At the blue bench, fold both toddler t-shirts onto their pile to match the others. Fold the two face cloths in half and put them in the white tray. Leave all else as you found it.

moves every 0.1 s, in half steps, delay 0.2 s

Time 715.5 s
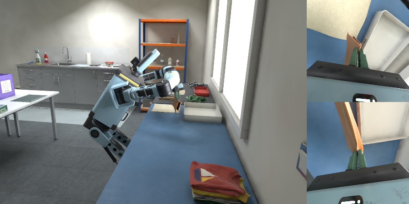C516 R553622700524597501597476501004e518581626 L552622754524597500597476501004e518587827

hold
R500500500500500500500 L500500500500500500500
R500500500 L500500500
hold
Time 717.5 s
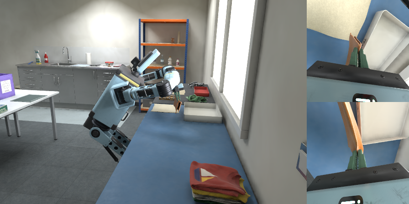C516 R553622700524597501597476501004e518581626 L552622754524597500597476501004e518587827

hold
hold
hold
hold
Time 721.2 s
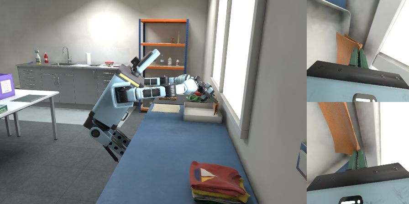C516 R633628703576564489563423491004e530593662 L642628756576564487563423491004e528599789

R506510494 L506510504500498496500
L504504504
hold
hold
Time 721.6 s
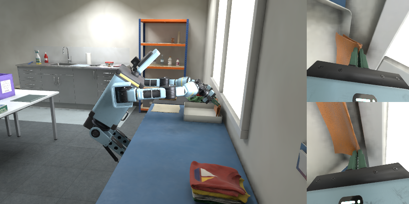C516 R636632703578562489561422491004e530596664 L645632756577562487561421490004e527601782

hold
hold
hold
hold
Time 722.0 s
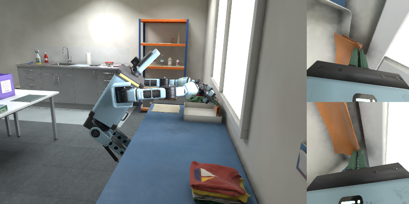C516 R636632703578562489561421491004e530596664 L645632756578562487561421491004e527601781

hold
hold
hold
hold
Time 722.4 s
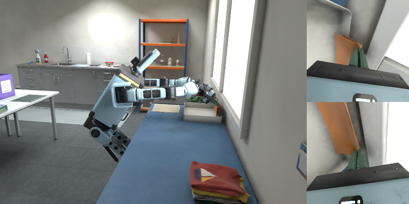C516 R636632703578562489561421491004e530596664 L645632756578562487561421491004e527601781

hold
hold
hold
hold
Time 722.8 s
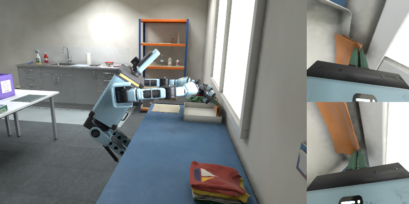C516 R636632703578562489561421491004e530596664 L645632756578562487561421491004e527601781

hold
hold
hold
hold
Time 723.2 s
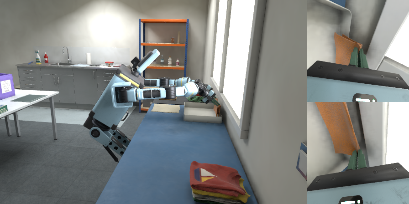C516 R636632703578562489561421491004e530596664 L645632756578562487561421491004e527601781

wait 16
R500510498500502500500 L498510502
R496522500 L494520502502500502500
R490530502500502504500 L490530504502500504500
R482530502502500506500 L484530504502500506500
R472528501502500506500 L474528503500500506500
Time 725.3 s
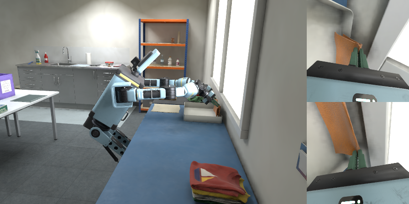C516 R636634703577562488562422491004e531598664 L644634756577562488562422490004e528603784

R466528503500502508500 L466526505500500508500
R464528505500502510500e498496482 L462528507502500508500
R466528505502500510500 L464528507502500508500
R468528503502500508500 L468530507502500510500e493506536
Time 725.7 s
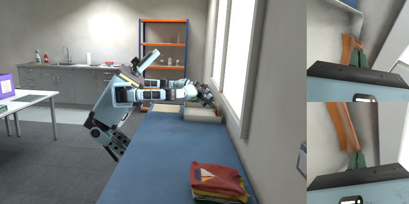C516 R630640704574566489565425490004e531599660 L639640756574566488565425490004e528606794

R470530503502500508500 L470530505502500510500e495502528
R472532503502500508500 L470532505502500510500
R472534503502502510500 L470534505502500510500
R472534503500500510500 L472534505502500510500
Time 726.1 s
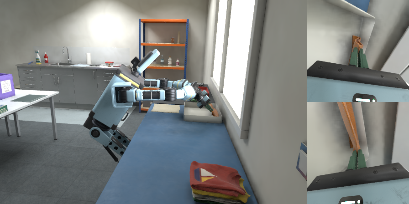C516 R624646705570570489569429490004e530599656 L632646757570570489569429489004e527607803

R472534503500500510500 L472536505502500510500
R474534503502500508500 L472536505502500508500
R476532503502500508500 L474534505502500508500
R480526502500502508500 L480528504502500508500
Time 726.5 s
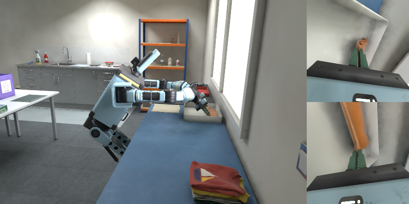C516 R617654706565575490575434489004e530602654 L625654758565575490574434488004e526610807

R486518502500502506500 L486518502
R492510500 L492510502500500504500
hold
L500500500
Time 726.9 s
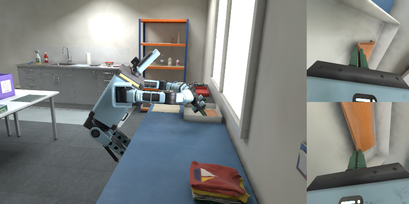C516 R613660707561578490577438488004e530604653 L621660759562578490577438488004e525612810

hold
hold
R492500500500500502500 L492500502
R484500502502500504500 L484500504502498504500
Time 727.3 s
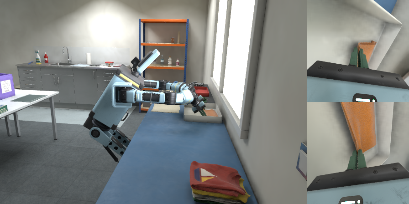C516 R612660707561579490578438488004e530605652 L621660759561579490578438488004e525613810

R476500505502500506500 L476500505502498506500
R470500505500500508500 L470498505502500508500
R468498505500500508500e498488490 L468500507502500508500e496490520
R468498505502500508500e498488490 L468500505502500508500e496488520
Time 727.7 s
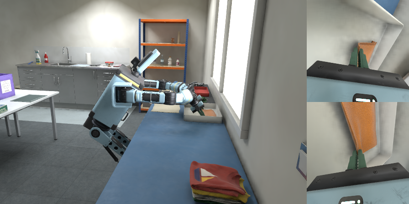C516 R608660707559580491580441488004e530604651 L617660760559580491579440488004e524612812

R468500505502500508500 L468500505502500508500
R468502503500500508500 L468500505500500508500
R468500505502500508500 L468500507500500508500
R468500505502500508500 L468500505502500508500
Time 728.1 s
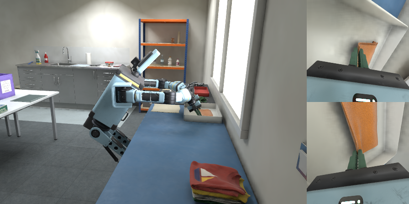C516 R601660708554584492583445488004e529603649 L609660761554584492583445487004e523611817

R474500503500500508500 L476500503502500508500
R484500502 L484500502
R492500502 L492500502
hold
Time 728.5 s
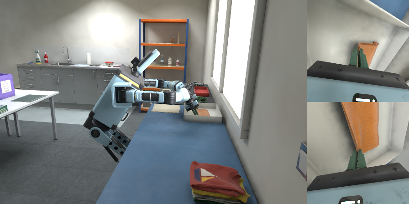C516 R595660709550586492585449487004e529602647 L603660762550586492585449487004e522610821

hold
hold
R508490498500500498500 L508490500500500498500
R518478496500500496500 L516476498500500496500
R526464495498502494500 L526464497500500494500
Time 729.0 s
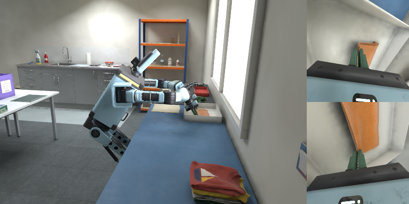C516 R594660710550586492585450487004e529602646 L603660762550586492585449487004e521610822

R532458495498502490500 L532458495498500490500
R536456495498500488500e500478506 L536456495498500490500
R536456493498500490500e500476508 L538458495498500490500
R538456493498500490500 L538456495498500488500
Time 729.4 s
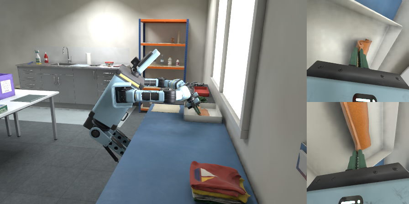C516 R600653709554584491583445487004e529599647 L608653761554584491583445487004e522608819

R538458493498500490500 L538456495500500488500
R538458493498500488500 L538460495500500490500
R540456493498500488500 L540458495498498488500
R542458493498500488500 L542456495498498488500
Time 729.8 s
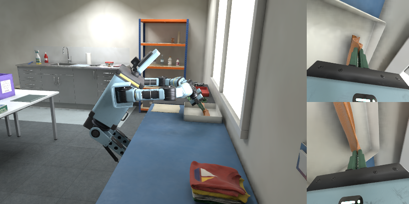C516 R607645708560580491579440488004e529595650 L615644760560580490579439488004e524604815

R542458493498500490500 L542458495498500488500
R542462491498500490500 L544462493498500490500
R544466491498500488500 L546466493500500490500
R548472491498500488500 L548472493500500488500
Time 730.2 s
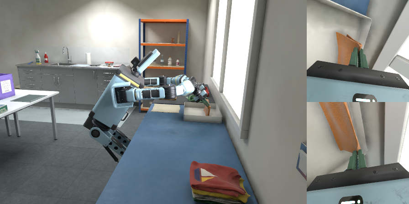C516 R617634706566574490573433489004e529593653 L626634759566574489573433489004e526601808

R548478491498500490500 L548478495498500488500
R540486493498502492500 L540486495498500492500
R528492495498502494500 L528492497500498494500
R514496496
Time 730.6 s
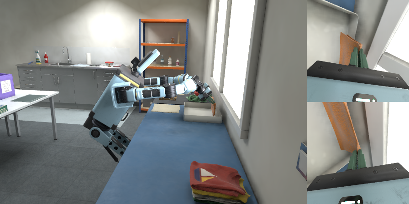C516 R626628705571570490569428490004e530592659 L635628757571570489569428489004e528599796

L504498500
L502500502
hold
hold
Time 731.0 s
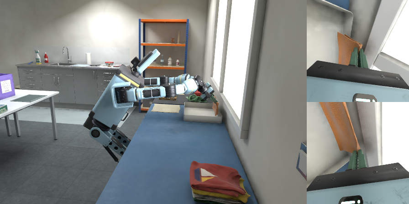C516 R631627704573567489567426490004e530593662 L640627756573567489566426490004e528599790

hold
hold
hold
hold
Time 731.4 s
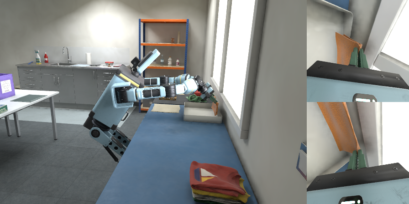C516 R631627704573567489567426490004e530593662 L640627756573567489566426490004e528599790

hold
hold
hold
hold
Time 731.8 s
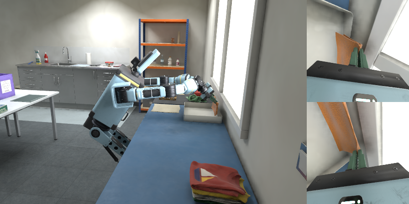C516 R631627704573567489567426490004e530593662 L640627756573567489566426490004e528599790

hold
hold
hold
hold
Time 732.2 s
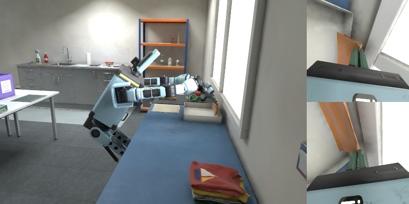C516 R631627704573567489567426490004e530593662 L640627756573567489566426490004e528599790

hold
hold
hold
hold
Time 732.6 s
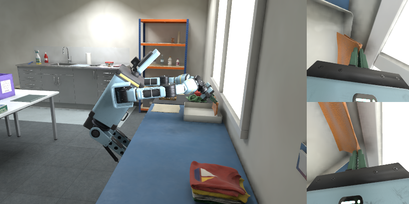C516 R631627704573567489567426490004e530593662 L640627756573567489566426490004e528599790

hold
hold
hold
hold
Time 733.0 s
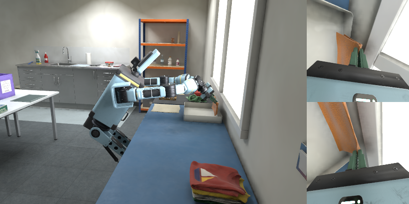C516 R631627704573567489567426490004e530593662 L640627756573567489566426490004e528599790

hold
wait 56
R482488502500500502500 L484488504500500504500
R462476505502500508500e495470476 L462474507502500508500e497480554
R442464509502500514500 L440462513502500512500e492472572
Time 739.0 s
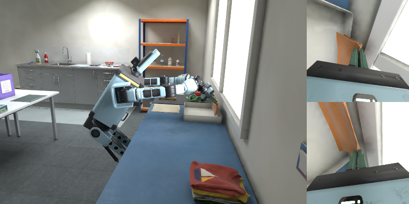C516 R631627704573567489567426490004e530593662 L640627756573567489566426490004e528599790

R426460512502500518500 L426462516502500518500e488470570
R418470514504500520500 L418470518504500520500e489474564
R416482514504502520500 L416482516504500522500e485478560
R412492514502502522500 L412492516503500524500
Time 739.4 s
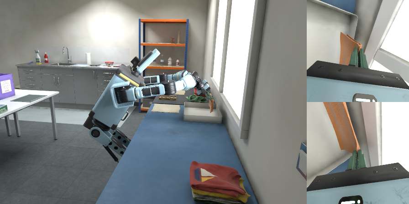C516 R620620706567574490573432489004e529586656 L628620758567573489573432489004e526594804

R406496514503500526500 L406496516503500526500
R402498516503500526500e492486478 L402496516503500526500
R402502516503500526500e492484482 L400502516505500526500
R406502516503500526500 L404502516505500526500
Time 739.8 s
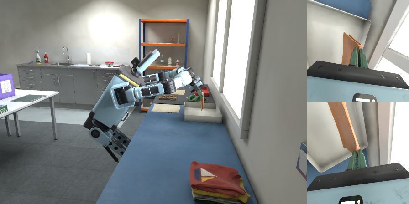C516 R600617709555583492582445487004e527582650 L609617762554583491582445487004e523590816

R410504516503500526500 L412504514503500526500
R416510514503500524500 L418510514503500524500
R424518512502500520500 L424518512504500520500
R430532512502500518500 L428532510504500518500
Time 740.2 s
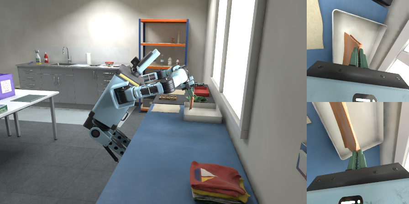C516 R580618712539592494591460486004e526580646 L588618765539592494591461486004e519589825

R436544511502500516500e502518490 L434542511504500516500e489514528
R452546509502500516500e502516492 L452546509502500516500e492512522
R474542505502500512500 L472542505502500514500
R510536498 L508536498
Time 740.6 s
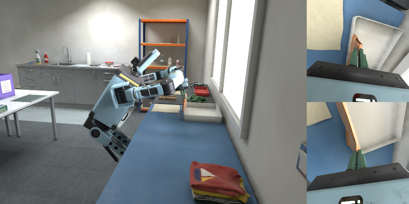C516 R564624714527596496595472485004e526583644 L573624768527596496595472485004e516591831

R542528491 L540530493500500500500
R562524489500500498500 L562524489500500496500
R570522488500500496500 L572522490500500496500
R566524487498500494500 L566524489500500494500
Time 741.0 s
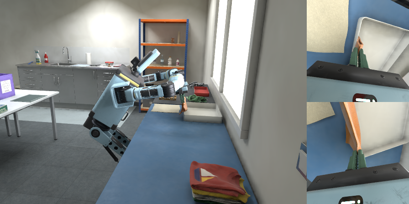C516 R564631715522597496596478485004e527587644 L572631768522598496596478485004e517594830

R560524489498500490500 L558526491500500492500
R552526491498500490500e504510510 L552526493498500490500
R550526491498500490500e502506508 L550526493498500488500
R548526491498500488500 L548528493500500488500
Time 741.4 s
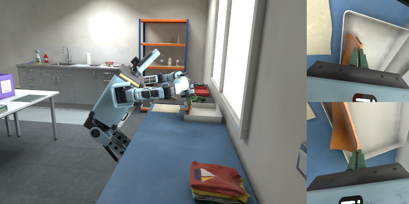C516 R578636712525597496596474485004e528591646 L587636765525597496596475485004e521597822

R548528491498500488500 L548528493500500490500
R546528491498500490500 L546528493498500490500
R546526491498500488500 L546526493498500488500e506510480
R548522491496500486500 L546524495498500484500
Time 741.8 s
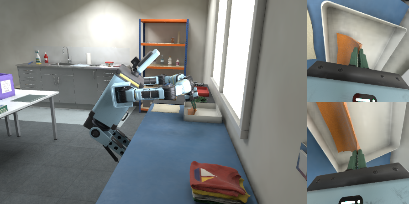C516 R590643710533594495593466486004e529594648 L599643763533594495593467485004e523601817

R546522491496500484500 L548522495498500482500
R546522493496500484500 L546522495498500484500
R546522491498500482500 L546522493498500484500
R544522491498500482500 L546520495498500482500
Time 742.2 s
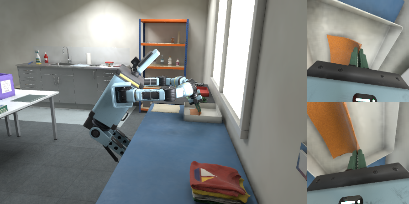C516 R601649709542591493590458486004e530598651 L609649762542591493590458486004e525604812

R542520491496500484500 L542520495498500482500
R534514495496500486500 L534514497498498486500
R524508495498500490500 L522510498498498490500
R512504496 L512504500
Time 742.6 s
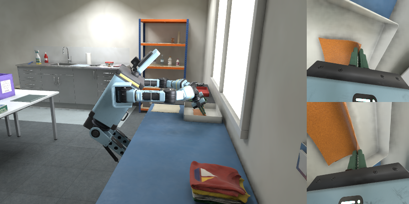C516 R609653707551586493585449487004e530601653 L617653760550586492585449486004e526608808

Re502494504
hold
hold
hold
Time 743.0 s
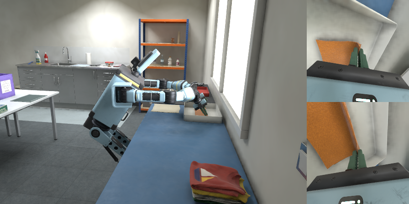C516 R613655707555583492582444488004e530602654 L621655759555583491582444487004e526609806

R500500498 L502498502
R508502496498502496500 L510500500500500496500
R518504494498502494500 L518502498500500494500
R528506495498500492500 L528506499500500492500
R536506493498500490500 L536508497498500490500
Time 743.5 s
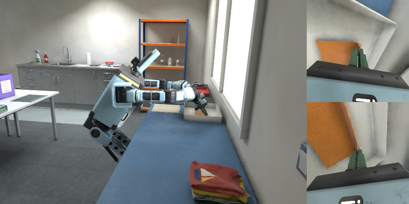C516 R614655706556582491581443487004e530602655 L622655759556582491581443487004e526609805

R538506491498500488500 L538508495498500488500
R538506491496500488500 L538508495498500488500
R538508491496502490500 L540506497498498488500
R538508493498502490500 L538506497500498490500
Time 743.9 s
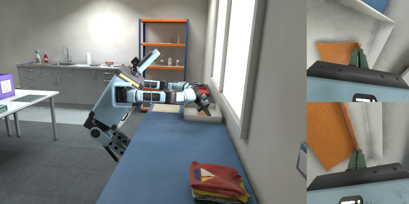C516 R621657705561579491578438488004e531604658 L629657758561579490578438488004e527611799

R530506493498500490500 L530506497500500492500
R520502494498500492500 L522504498500500492500
R510500496
hold
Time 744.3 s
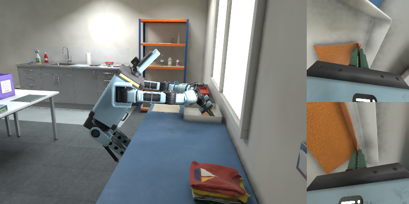C516 R629659704566574490573433489004e531607664 L637658757566574489573433488004e527612787

hold
L502502502
hold
hold
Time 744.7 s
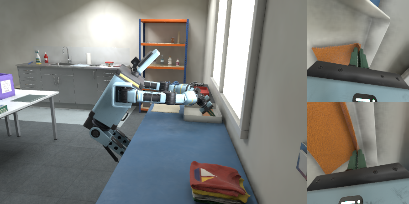C516 R630659704568573490572432489004e531608664 L638658757567573489572432488004e527612785

R502496498500500500512 L502496502500498500512
R504492498500500498524 L504492502500498500524
R504488498 L504488498500500498500
R502486500498500496504 L504486498500500496507
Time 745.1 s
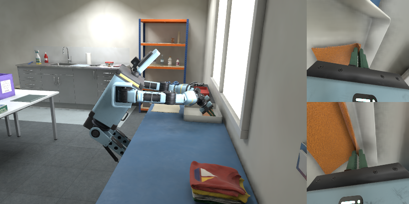C516 R630659704567573490572432489008e531608664 L638659757567573489572432488004e527612784

R502488502 L502488500
R502492502 L500490500
R500494500
hold
